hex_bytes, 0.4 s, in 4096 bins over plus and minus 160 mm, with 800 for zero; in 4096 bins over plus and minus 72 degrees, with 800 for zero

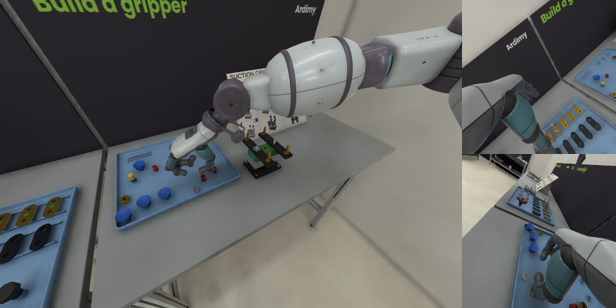R -117 362 316, -4 100 0, -99 -3 -15, 18, tips 24 31 133, 25 85 135, 9 54 93. L -618 84 112, 0 100 0, 26 0 -97, 119, tips 21 14 152, 30 -130 154, 6 -130 154. Base. Head -15 42. Camera 441, 0 67 75, 100 0 0

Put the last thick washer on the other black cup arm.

80E80D96581F8066E1D95800800800800800800800800800800800800800800800000800800800800800800800800800800800800800800
